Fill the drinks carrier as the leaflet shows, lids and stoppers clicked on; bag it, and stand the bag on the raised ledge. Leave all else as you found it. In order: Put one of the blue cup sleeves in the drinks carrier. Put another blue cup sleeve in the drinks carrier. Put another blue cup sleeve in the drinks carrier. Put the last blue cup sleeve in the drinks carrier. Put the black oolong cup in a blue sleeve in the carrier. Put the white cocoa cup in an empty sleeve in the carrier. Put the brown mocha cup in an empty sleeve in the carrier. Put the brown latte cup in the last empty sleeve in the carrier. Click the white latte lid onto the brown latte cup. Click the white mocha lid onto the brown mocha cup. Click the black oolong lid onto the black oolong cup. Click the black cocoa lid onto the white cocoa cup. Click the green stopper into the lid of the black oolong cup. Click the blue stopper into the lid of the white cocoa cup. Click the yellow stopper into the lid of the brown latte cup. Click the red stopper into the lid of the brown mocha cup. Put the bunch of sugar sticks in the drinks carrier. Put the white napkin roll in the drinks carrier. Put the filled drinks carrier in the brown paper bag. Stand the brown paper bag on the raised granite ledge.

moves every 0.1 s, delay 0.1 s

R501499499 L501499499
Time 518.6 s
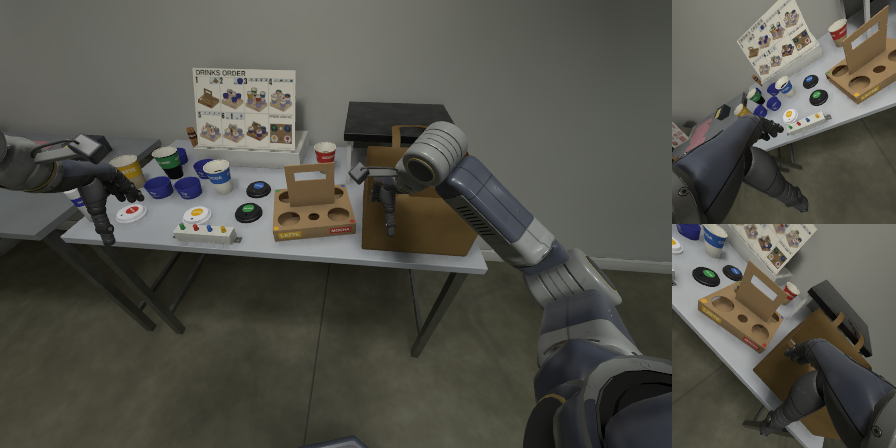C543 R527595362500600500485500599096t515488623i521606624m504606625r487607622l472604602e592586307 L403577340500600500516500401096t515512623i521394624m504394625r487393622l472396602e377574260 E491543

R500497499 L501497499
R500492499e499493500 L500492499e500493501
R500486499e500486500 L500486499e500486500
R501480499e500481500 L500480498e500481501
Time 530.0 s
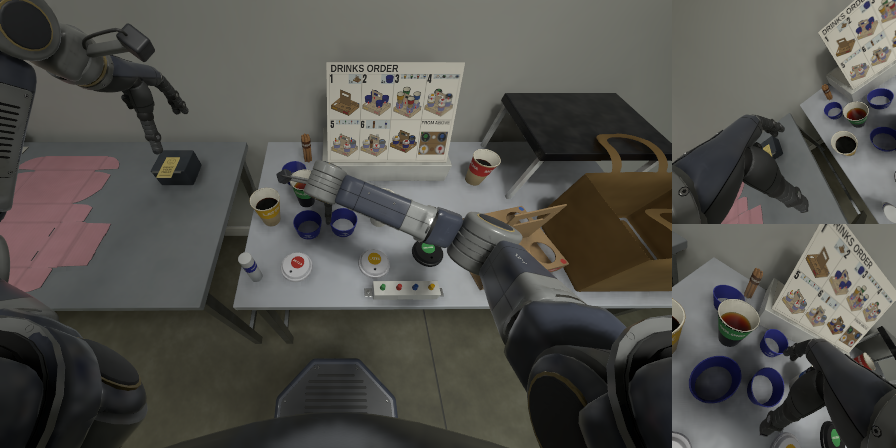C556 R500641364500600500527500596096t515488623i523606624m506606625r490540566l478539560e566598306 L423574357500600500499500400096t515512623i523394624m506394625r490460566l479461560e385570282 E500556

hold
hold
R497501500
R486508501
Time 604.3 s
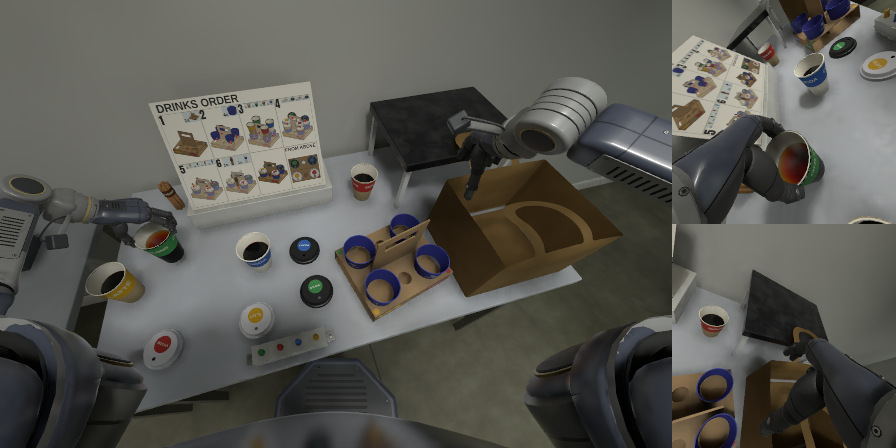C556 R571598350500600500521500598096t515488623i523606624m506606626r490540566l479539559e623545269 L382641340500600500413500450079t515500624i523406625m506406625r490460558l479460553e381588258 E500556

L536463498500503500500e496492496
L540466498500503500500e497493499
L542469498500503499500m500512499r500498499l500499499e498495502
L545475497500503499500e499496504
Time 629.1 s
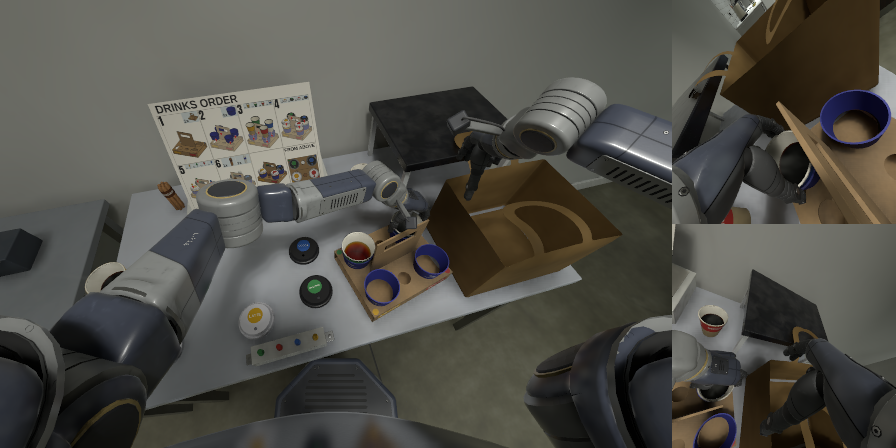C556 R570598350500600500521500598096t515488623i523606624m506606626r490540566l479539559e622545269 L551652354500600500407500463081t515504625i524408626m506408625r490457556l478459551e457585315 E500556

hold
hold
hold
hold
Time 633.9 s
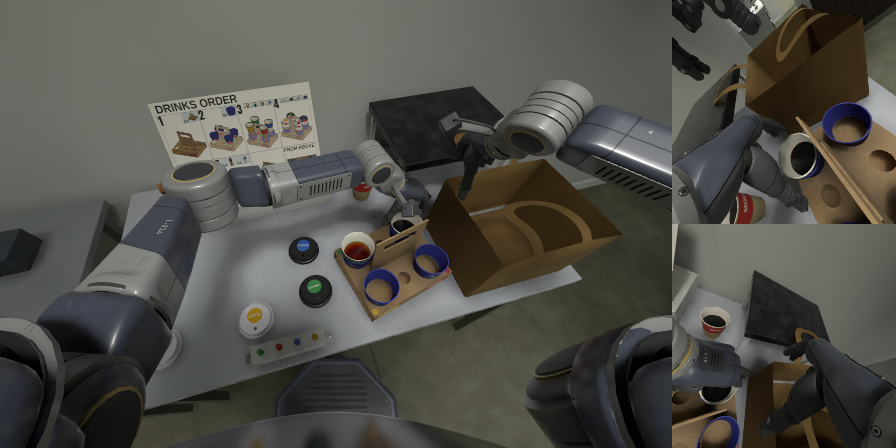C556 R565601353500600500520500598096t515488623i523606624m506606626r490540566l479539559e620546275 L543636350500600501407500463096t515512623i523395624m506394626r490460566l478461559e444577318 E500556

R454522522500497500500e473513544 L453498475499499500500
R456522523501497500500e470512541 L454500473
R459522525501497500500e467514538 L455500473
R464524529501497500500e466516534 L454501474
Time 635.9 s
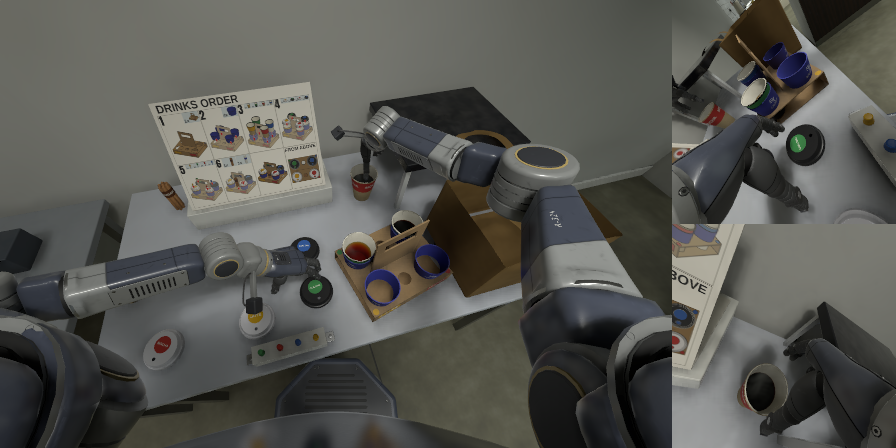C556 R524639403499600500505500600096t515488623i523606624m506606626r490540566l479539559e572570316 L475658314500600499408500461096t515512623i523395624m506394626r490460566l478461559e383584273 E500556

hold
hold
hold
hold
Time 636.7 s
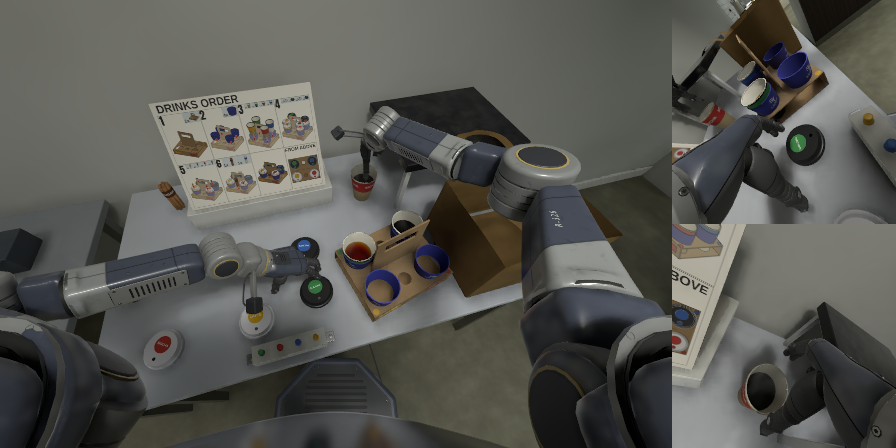C556 R524639403499600500505500600096t515488623i523606624m506606626r490540566l479539559e572570316 L475658314500600499408500461096t515512623i523395624m506394626r490460566l478461559e383584273 E500556

hold
hold
hold
hold
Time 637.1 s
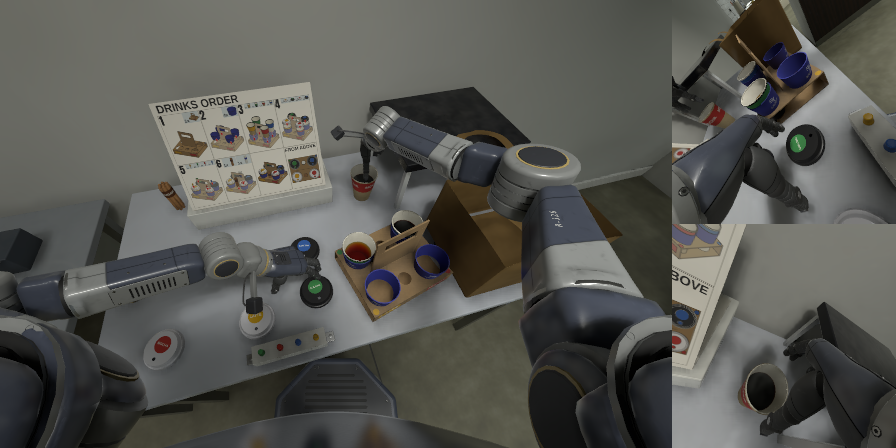C556 R524639403499600500505500600096t515488623i523606624m506606626r490540566l479539559e572570316 L475658314500600499408500461096t515512623i523395624m506394626r490460566l478461559e383584273 E500556

hold
hold
hold
hold
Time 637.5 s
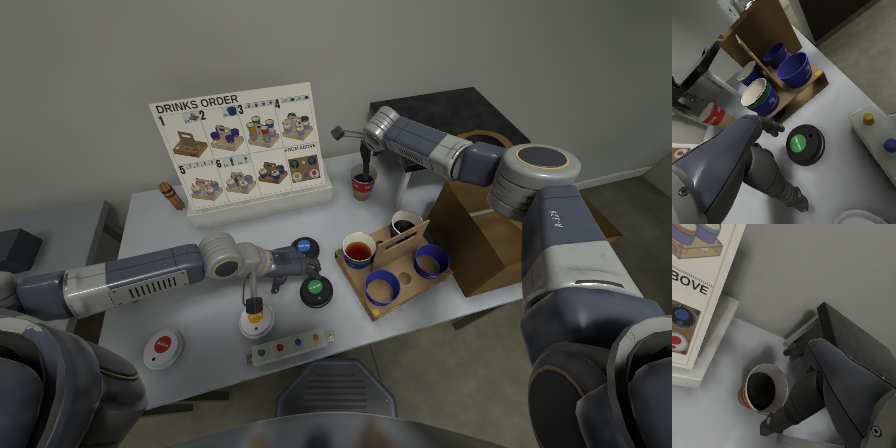C556 R524639403499600500505500600096t515488623i523606624m506606626r490540566l479539559e572570316 L475658314500600499408500461096t515512623i523395624m506394626r490460566l478461559e383584273 E500556

R501510499
R501521499500500499500
R501523499
R501520500
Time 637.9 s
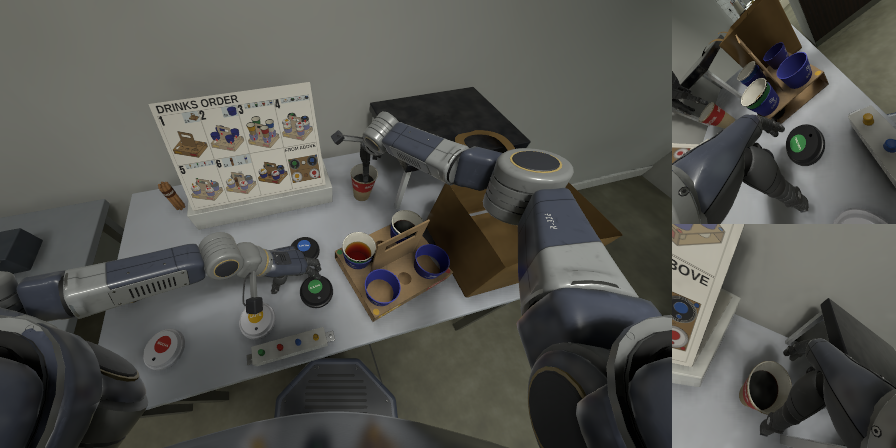C556 R524644403500600500505500600096t515488623i523606624m506606626r490540566l479539559e571572316 L475658314500600499408500461096t515512623i523395624m506394626r490460566l478461559e383584273 E500556

R500518499
R500516498
R501509499500500500500
R501503499
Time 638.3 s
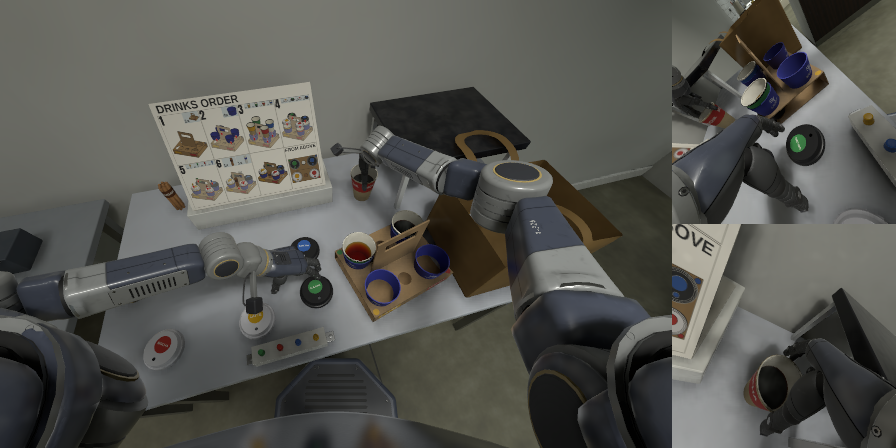C556 R524652403500600500505500600096t515488623i523606624m506606626r490540566l479539559e568577315 L475658314500600499408500461096t515512623i523395624m506394626r490460566l478461559e383584273 E500556

hold
hold
hold
hold
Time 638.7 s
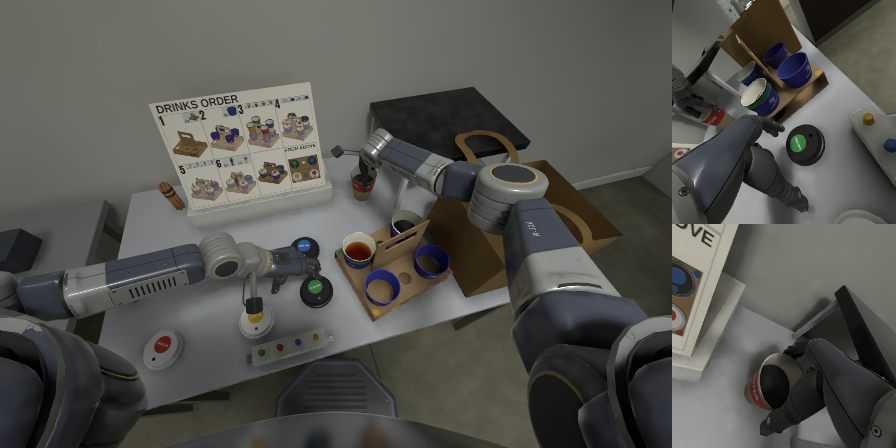C556 R524653404500600500505500600096t515488623i523606624m506606626r490540566l479539559e567578315 L475658314500600499408500461096t515512623i523395624m506394626r490460566l478461559e383584273 E500556

hold
hold
hold
hold
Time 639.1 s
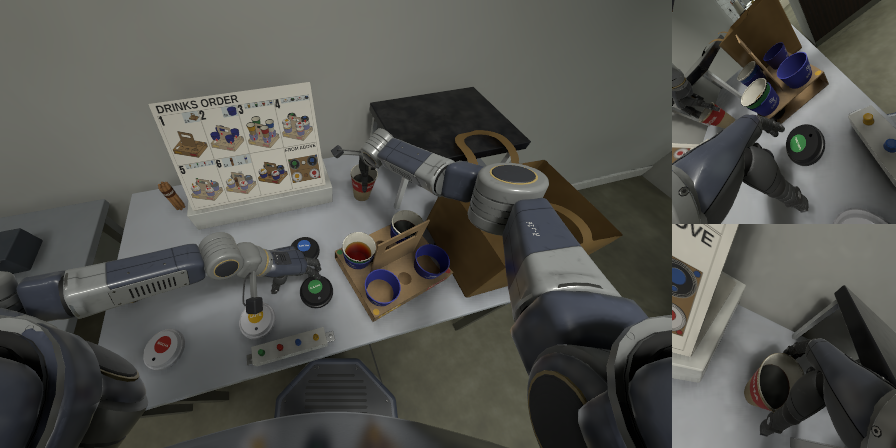C556 R524653404500600500505500600096t515488623i523606624m506606626r490540566l479539559e567578315 L475658314500600499408500461096t515512623i523395624m506394626r490460566l478461559e383584273 E500556

hold
hold
hold
hold
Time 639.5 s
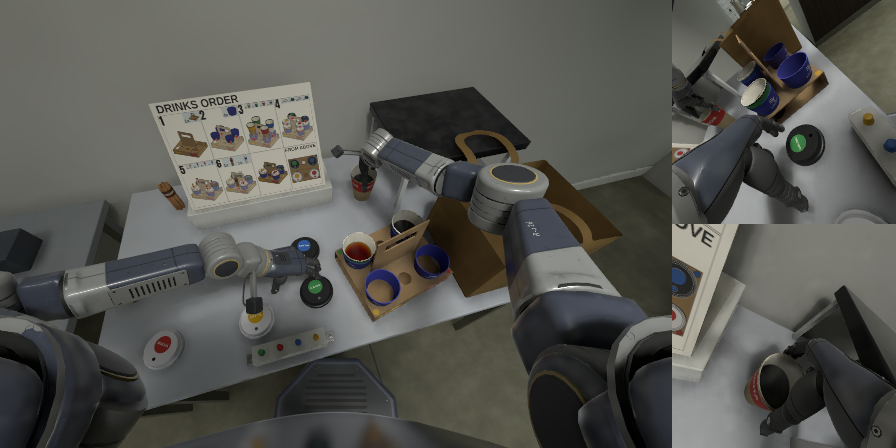C556 R524653404500600500505500600096t515488623i523606624m506606626r490540566l479539559e567578315 L475658314500600499408500461096t515512623i523395624m506394626r490460566l478461559e383584273 E500556

hold
hold
hold
hold
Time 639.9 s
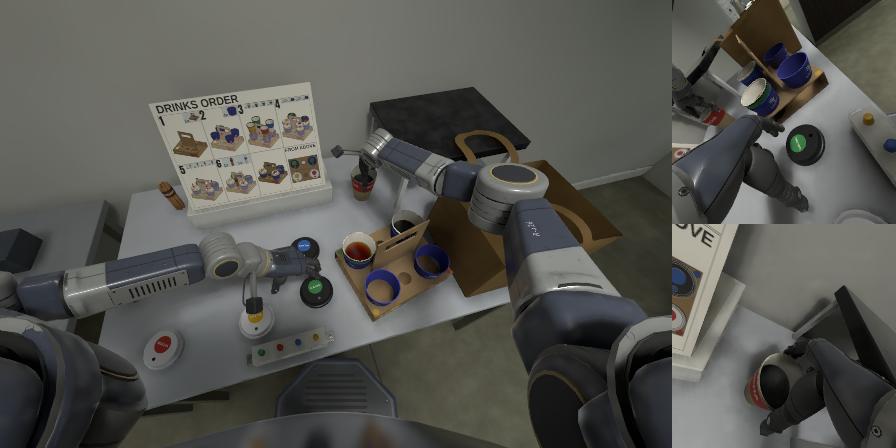C556 R524653404500600500505500600096t515488623i523606624m506606626r490540566l479539559e567578315 L475658314500600499408500461096t515512623i523395624m506394626r490460566l478461559e383584273 E500556

hold
hold
hold
hold
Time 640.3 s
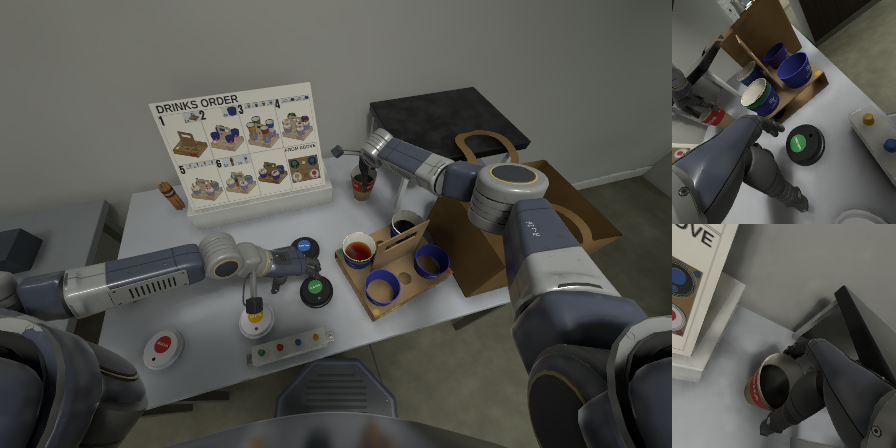C556 R524653404500600500505500600096t515488623i523606624m506606626r490540566l479539559e567578315 L475658314500600499408500461096t515512623i523395624m506394626r490460566l478461559e383584273 E500556

hold
hold
hold
hold
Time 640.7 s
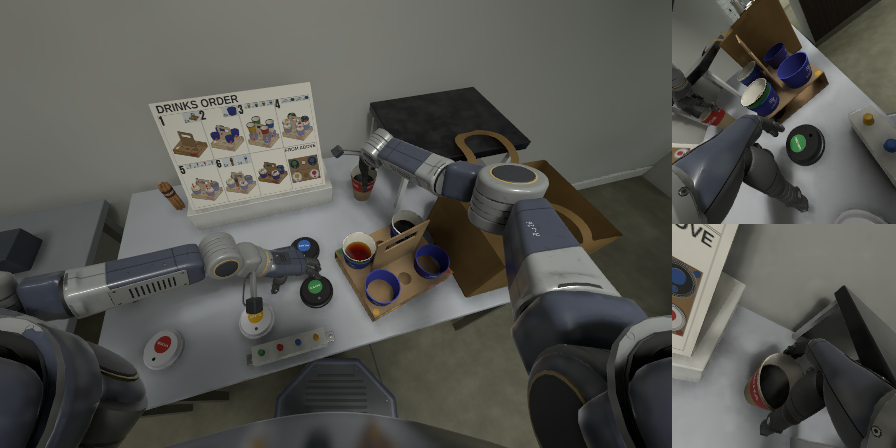C556 R524653404500600500505500600096t515488623i523606624m506606626r490540566l479539559e567578315 L475658314500600499408500461096t515512623i523395624m506394626r490460566l478461559e383584273 E500556

hold
hold
hold
hold
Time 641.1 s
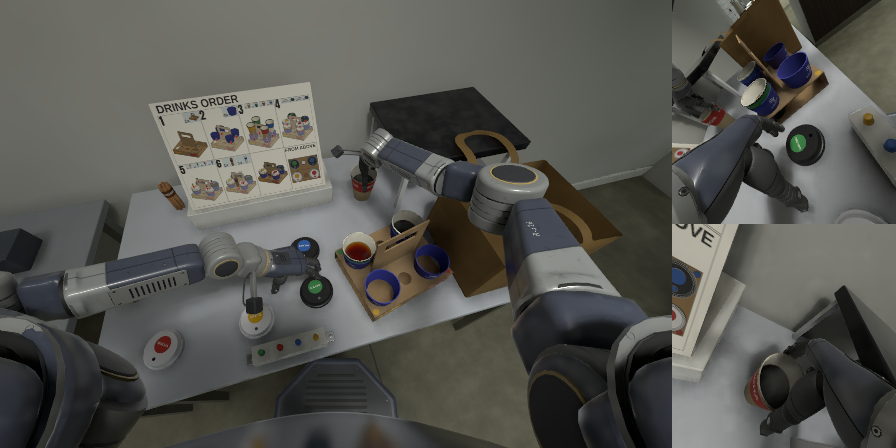C556 R524653404500600500505500600096t515488623i523606624m506606626r490540566l479539559e567578315 L475658314500600499408500461096t515512623i523395624m506394626r490460566l478461559e383584273 E500556

hold
Rt500502501i500499501
Rt500510502i500491502m500495500
Ri500491501
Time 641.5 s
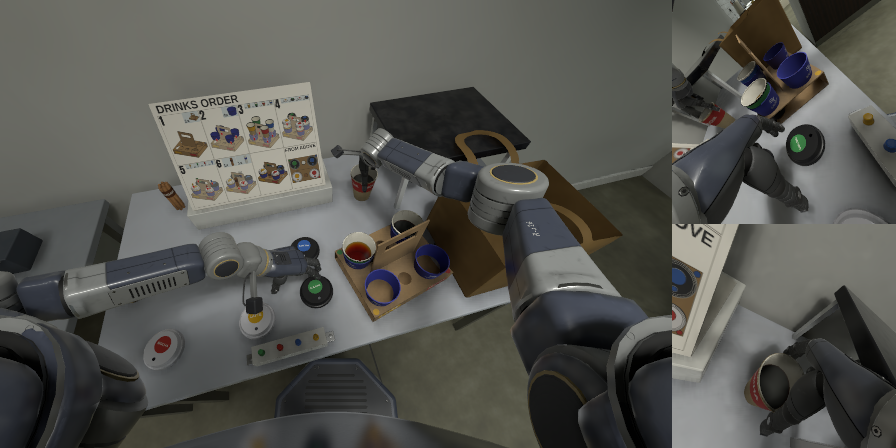C556 R524653404500600500505500600096t515488623i523606624m506606626r490540566l479539559e567578315 L475658314500600499408500461096t515512623i523395624m506394626r490460566l478461559e383584273 E500556

hold
Rt500498500i500503500m500496500
Rm500496500
Rm500496500
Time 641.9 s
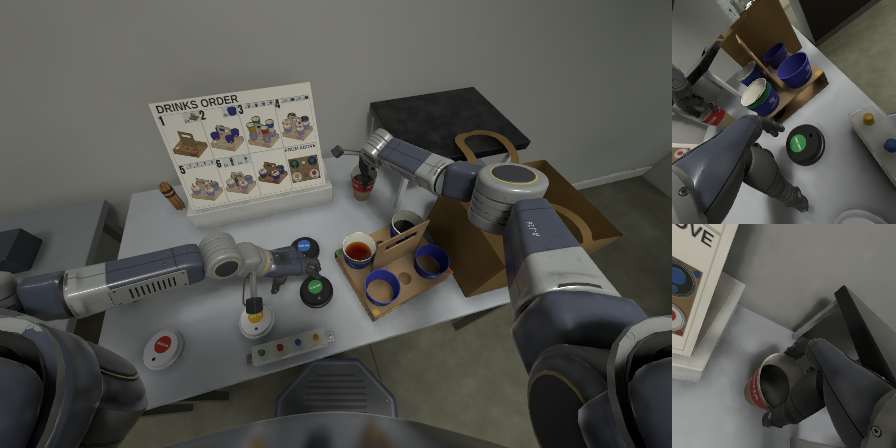C556 R524653404500600500505500600089t515496625i523599625m506600625r490540566l479539559e567578315 L475658314500600499408500461096t515512623i523395624m506394626r490460566l478461559e383584273 E500556

Rt500499500m500495500
Rm500495500
Rm500500499
Rt500509502i500496501m500497500r500500499
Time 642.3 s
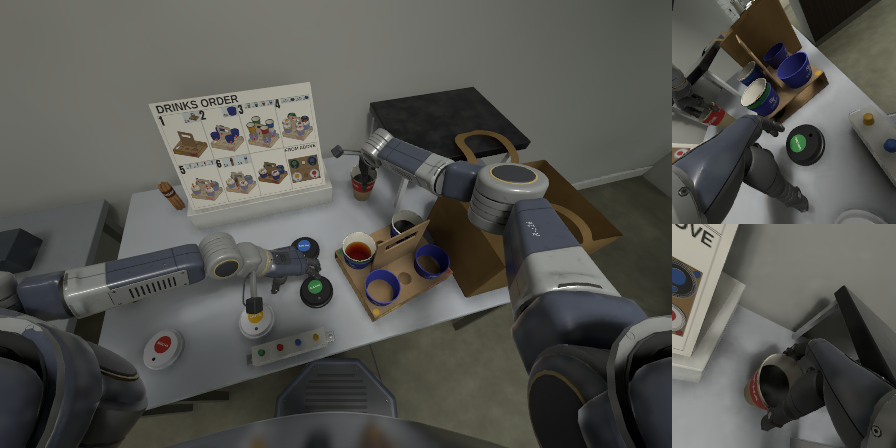C556 R524653404500600500505500600091t515493624i523602626m506596625r490540566l479539559e567578315 L475658314500600499408500461096t515512623i523395624m506394626r490460566l478461559e383584273 E500556

Rt500517503i500492502m500493500r500500497l501501498
Rt500521502i500490502m500490500
Rm500490500r500500497l501500497
Ri499490502m500489500r500500497l500500498
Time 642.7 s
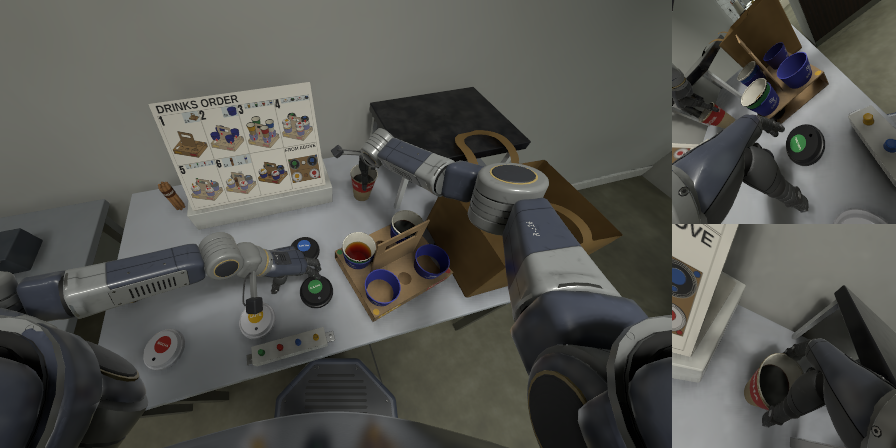C556 R524653404500600500505500600085t515498626i524599626m506595625r490540563l479539558e567578315 L475658314500600499408500461096t515512623i523395624m506394626r490460566l478461559e383584273 E500556

R500490498t501515502m500488500r500500497l500500498
R500477498r500500497l500500498
R502465495e513482502
R504459487500502500500i499492501m500491499r500501497l500501498e519477501
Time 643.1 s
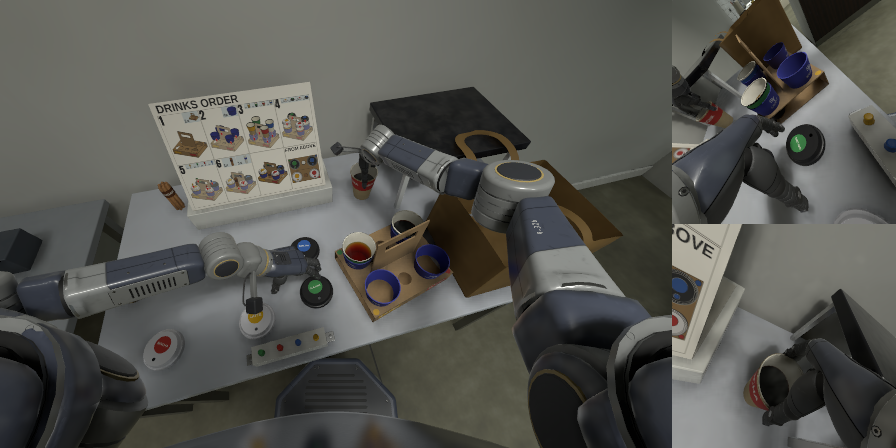C556 R524649403500600500505500600083t515498626i524598626m506594626r490540560l479539555e569576315 L475658314500600499408500461096t515512623i523395624m506394626r490460566l478461559e383584273 E500556

R505455479500503500500e524475498
R505454473500504500500e526474495
R505454470499505500500t500517501i500494501r499501499l500501498e522474495
R505453470499505500500e522474492
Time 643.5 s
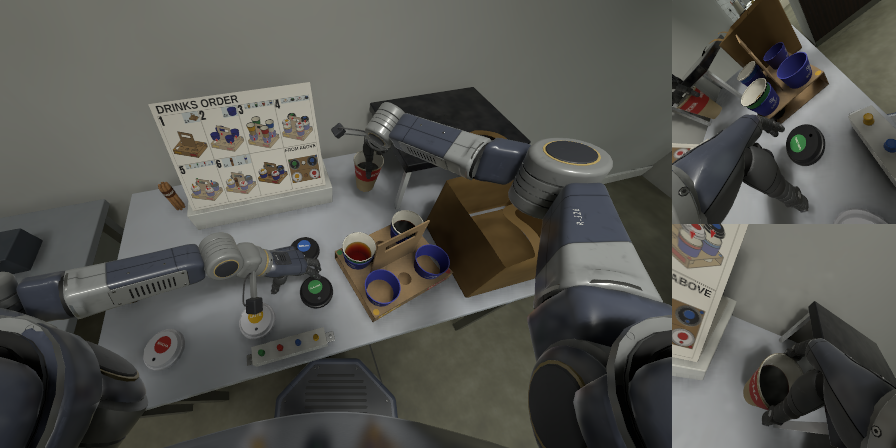C556 R526630396500600501509499600083t515498626i523597626m506595625r490541557l479540553e580565314 L475658314500600499408500461096t515512623i523395624m506394626r490460566l478461559e383584273 E500556

R505453470499504501500e519474492 Le501499502
R506453469499504500500t499515502i500493502m500489500r500501499e517474491
R506453469499505500500e514475491
R505453470499505500500e511474491
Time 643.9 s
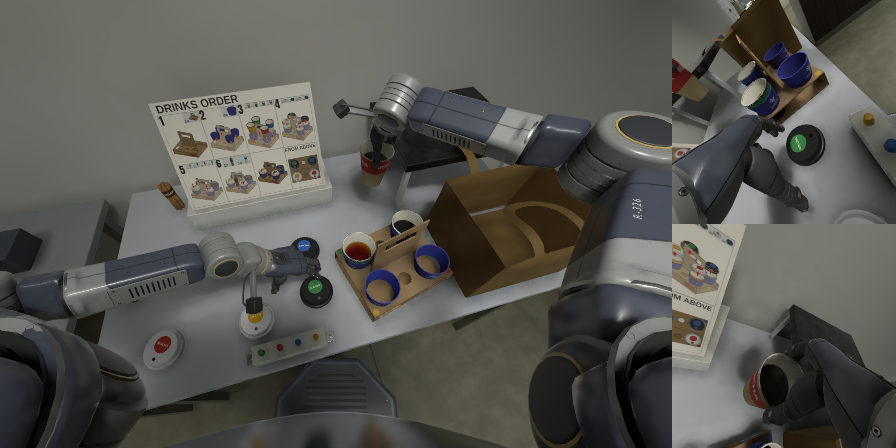C556 R528610382500600501516499599082t515499625i524598626m506594625r490542556l478541551e589553310 L475658314500600499408500461096t515512623i523395624m506394626r490460566l478461559e383584273 E500556

R505454469499505500500e510474490
R505455467499505500500e509475489
R510467461499505500500e513480486
R516484455499504500500e521488481
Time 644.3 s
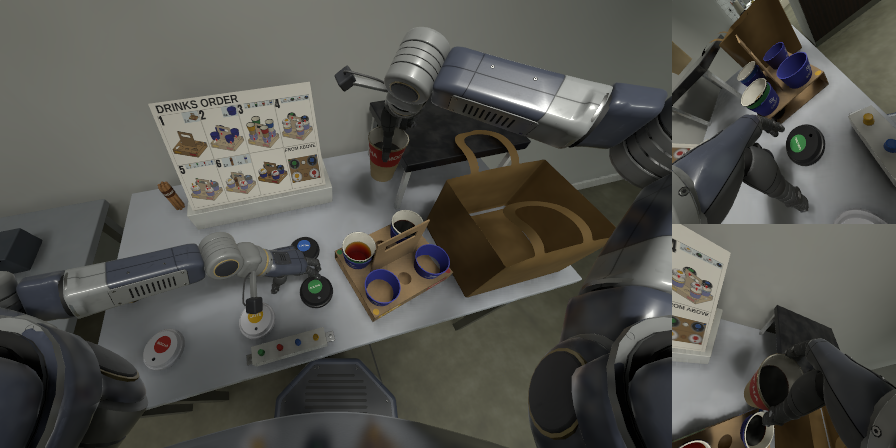C556 R530590369500600500523500597084t514498625i524598626m506594626r490542556l478541551e594541305 L475658314500600499408500461096t515512623i523395624m506394626r490460566l478461559e383584273 E500556

R525495454499504500500e528503478
R535498458499505500500e532516475
R540499462499505501500e533520470
R541500463499505501500t501517501i498492501m500490499r500501500l500501500
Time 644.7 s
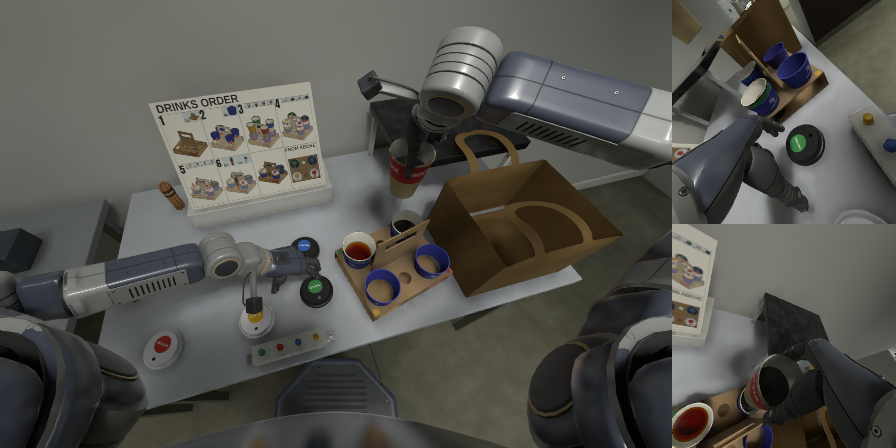C556 R541586350500600500530500595084t514498626i524598626m506594626r490542556l478541551e606541295 L475658314500600499408500461096t515512623i523395624m506394626r490460566l478461559e383584274 E500556

R540505464500505500500
R538512465500504500500
R532524470499503500500
R524537478499503500500e515522466
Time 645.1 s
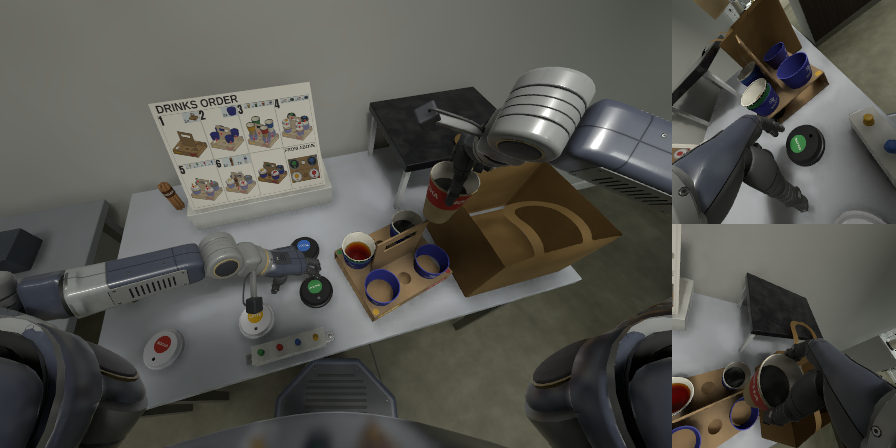C556 R558589335500600501537499593081t515500625i523597626m506594626r490543556l478542551e620549277 L475658314500600499408500461096t515512623i523395624m506394626r490460566l478461559e383584274 E500556

R514546487e508530479 Le501501501
R505550494
R500552497
R499552498e497526497
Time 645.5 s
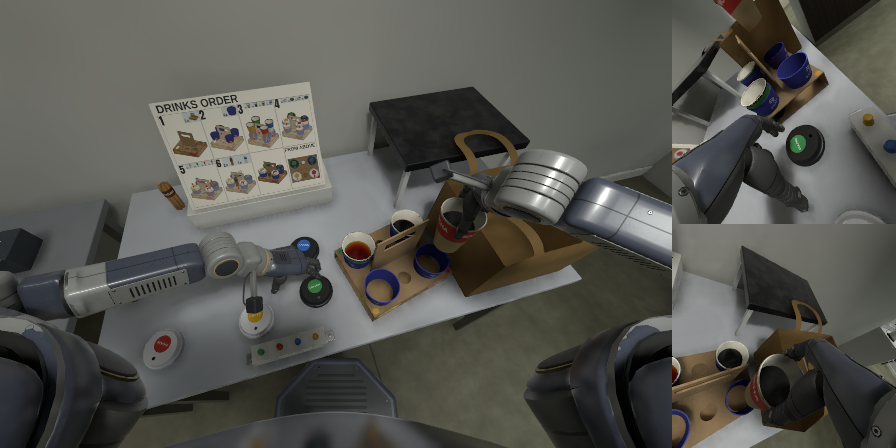C556 R565609328499600500539500592081t515500625i523597626m506594626r490543556l478542551e624562266 L475658314500600499408500461096t515512623i523395624m506394626r490460566l478461559e383584274 E500556

R499547498e497523497
R499540498e496520498
R500527499e497512500
R500510499e499505500
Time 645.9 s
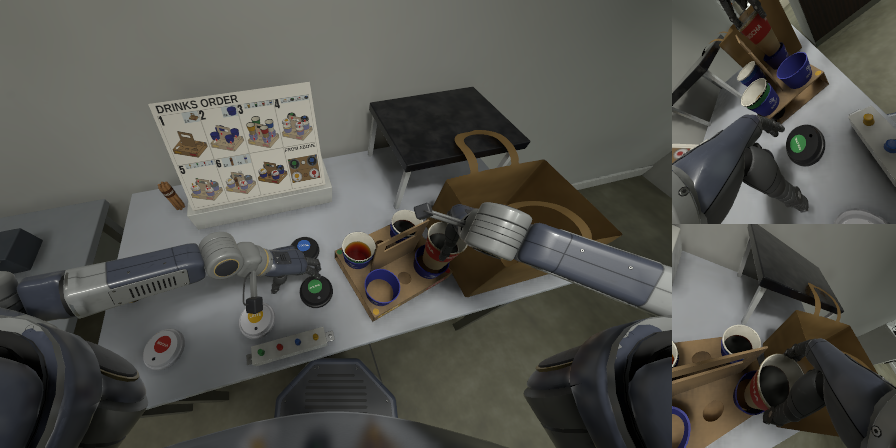C556 R565631328500600500539500592081t515500625i523597626m506594626r490543556l478542551e623573264 L475658314500600499408500461096t515512623i523395624m506394626r490460566l478461559e383584274 E500556

hold
hold
R500500499
R500509500502500500500t499514502
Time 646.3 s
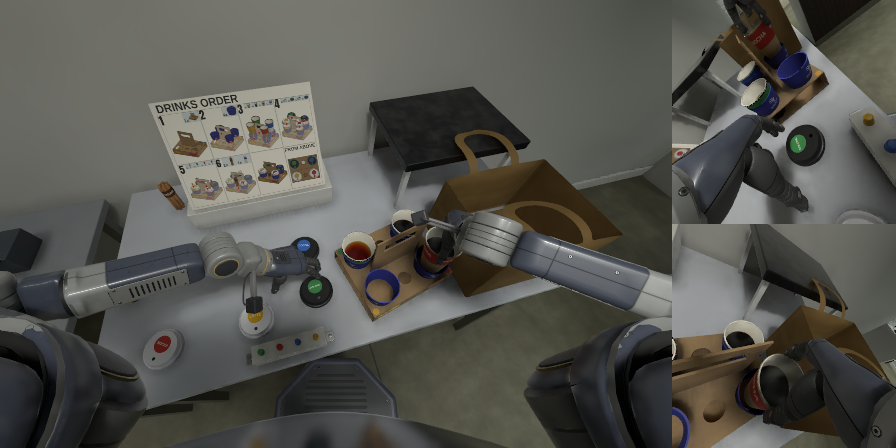C556 R565634328500600500539500592081t515500625i523597626m506594626r490543556l478542551e623574263 L475658314500600499408500461096t515512623i523395624m506394626r490460566l478461559e383584274 E500556

R499519501503501500500
R498523500503501501500
R499524499e497511497
R500522498
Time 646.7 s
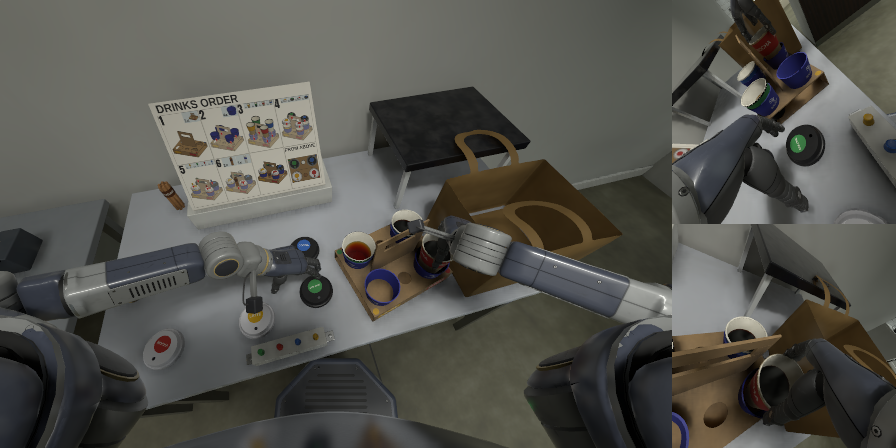C556 R565641329499600503540498592082t514498626i523597626m506594626r490543556l478542551e622579262 L475658314500600499408500461096t515512623i523395624m506394626r490460566l478461559e383584274 E500556

R500520499
R500516499
R499512498
R499506499
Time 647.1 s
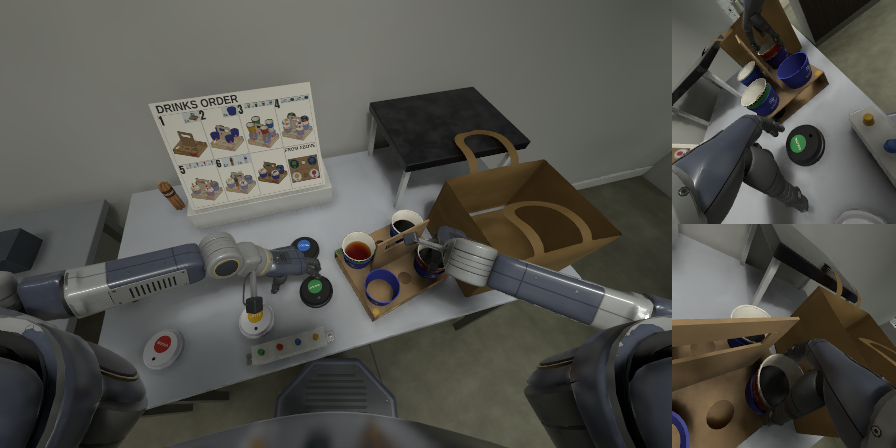C556 R565651329499600503540497592082t514498626i523597626m506594626r490543556l478542551e621583261 L475658314500600499408500461096t515512623i523395624m506394626r490460566l478461559e383584274 E500556

R500501499
hold
hold
R500499499
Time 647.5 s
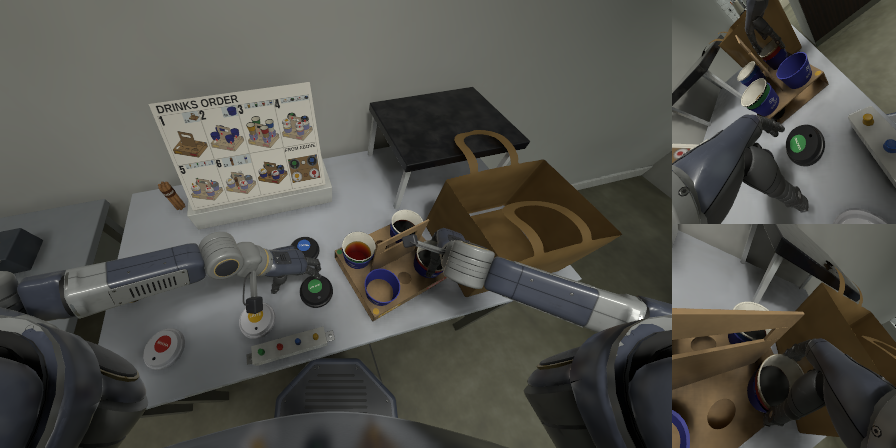C556 R565652329499600504540497592083t514498625i523597626m506594626r490543556l478542551e620584261 L475658314500600499408500461096t515512623i523395624m506394626r490460566l478461559e383584274 E500556

hold
hold
hold
R500499499t502517502i500494501
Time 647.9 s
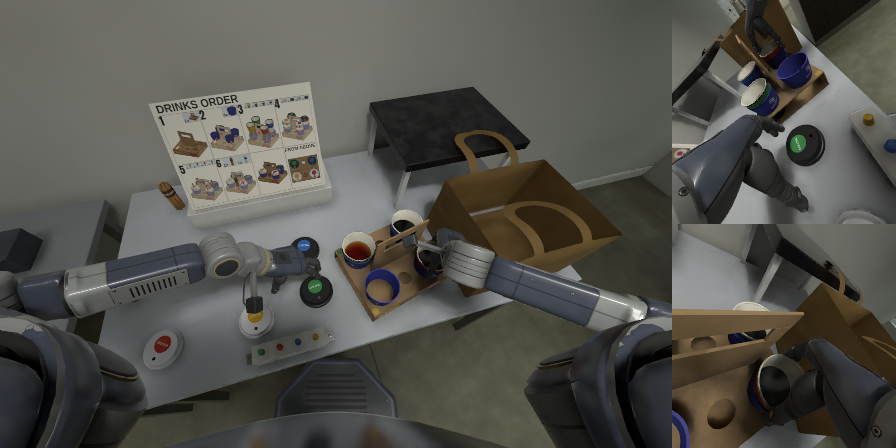C556 R565652329499600503540497592083t514498625i523597626m506594626r490543556l478542551e620584261 L475658314500600499408500461096t515512623i523395624m506394626r490460566l478461559e383584274 E500556

hold
hold
hold
Rt501516502i499495501m501490500
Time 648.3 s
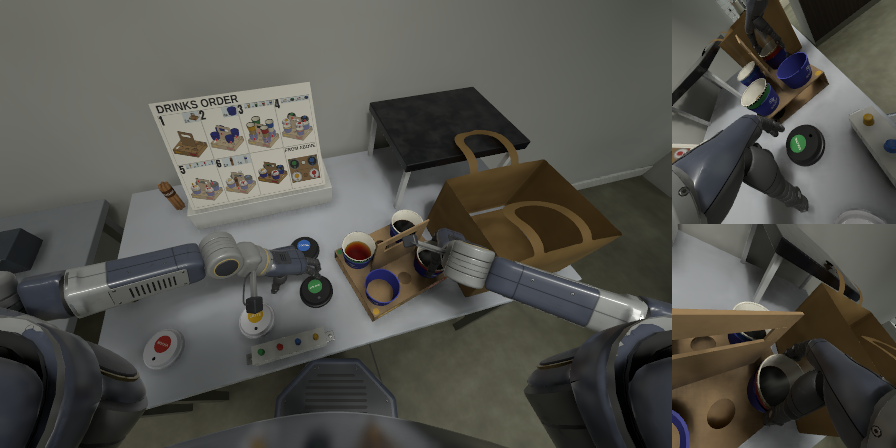C556 R565652329499600503540497592082t514498626i523597626m506594626r490543556l478542551e620584261 L475658314500600499408500461096t515512623i523395624m506394626r490460566l478461559e383584274 E500556

Rt500507501i500498501m500495500
Rt500499500i500500501m499500500
Rt500498500i500501500m500501500
Rt500498500i500501500m500503500
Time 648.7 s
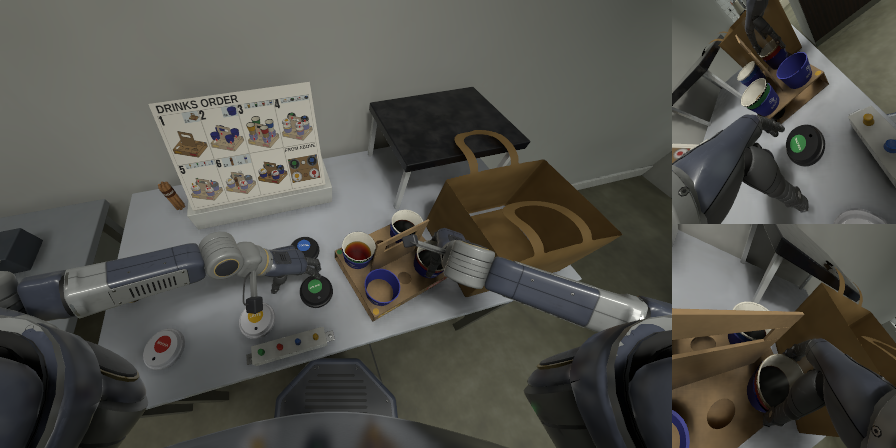C556 R565652329499600503540497592086t514497625i524599626m505595626r490543556l478542551e620584261 L475658314500600499408500461096t515512623i523395624m506394626r490460566l478461559e383584274 E500556

Rt500499500i500502500m500504500
Rt501497499i500503499m500510500r500499502l500499502
Rt502496499i500504499m501508500r500497504l500499503
Rt502495498i500505498r500497504l501498505
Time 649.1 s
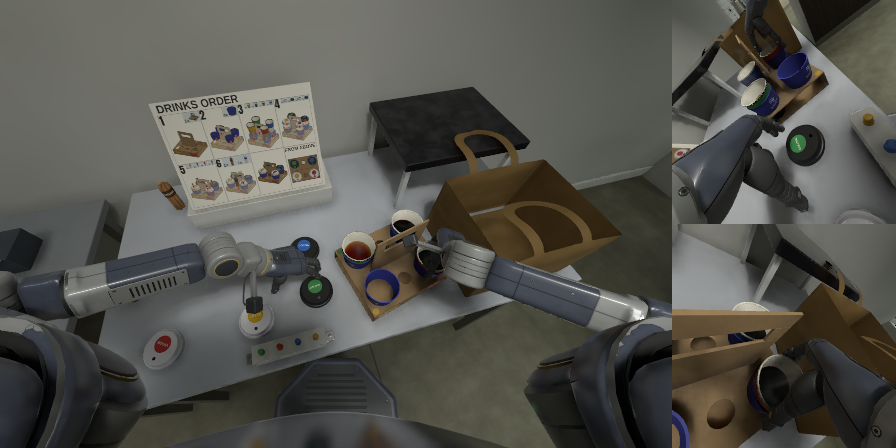C556 R565652329499600504540497592094t514492624i524602626m505601626r490543557l478542551e620584261 L475658314500600499408500461096t515512623i523395624m506394626r490460566l478461559e383584274 E500556

Rt501497499r500499505l500499503
Rr500500504l501498503
Rr500501503l501499503
Ri500499500m500501499r500500502l501499503
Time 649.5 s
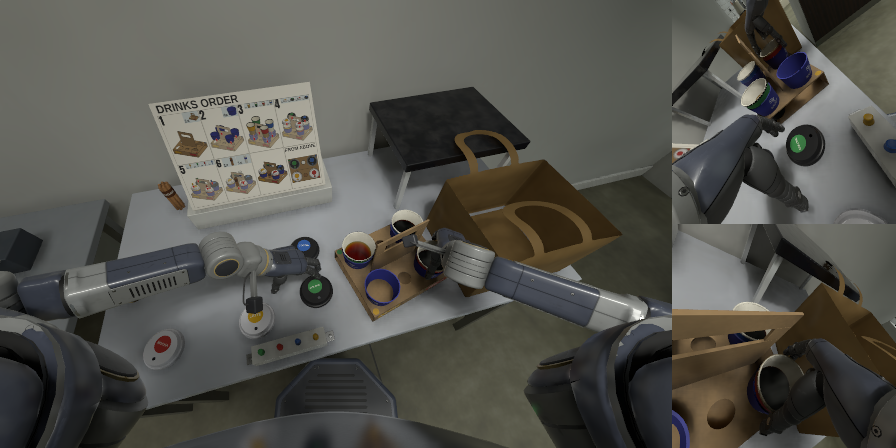C556 R565652329499600503540497592096t515488623i524606624m506606626r490540563l478540556e620584261 L475658314500600499408500461096t515512623i523395624m506394626r490460566l478461559e383584274 E500556

Rr500500502
hold
Rr500500501l500500501
Ri500501500
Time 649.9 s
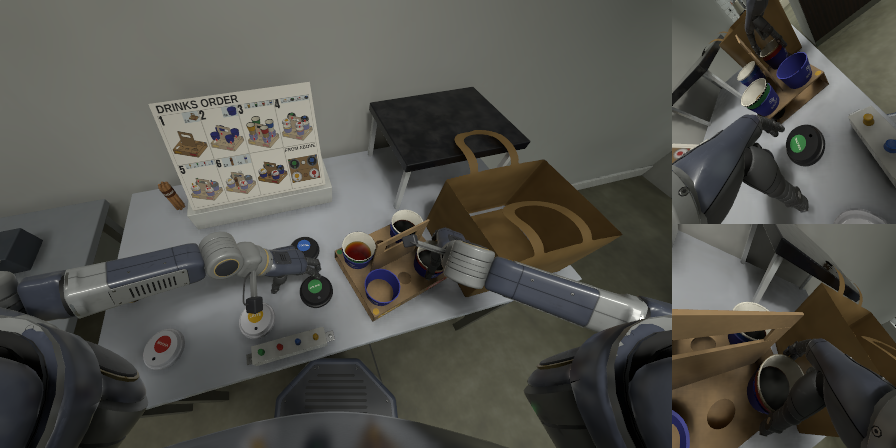C556 R565652329499600503540497592096t515488623i524605624m506607625r490540565l479539559e620584261 L475658314500600499408500461096t515512623i523395624m506394626r490460566l478461559e383584274 E500556

hold
hold
hold
hold
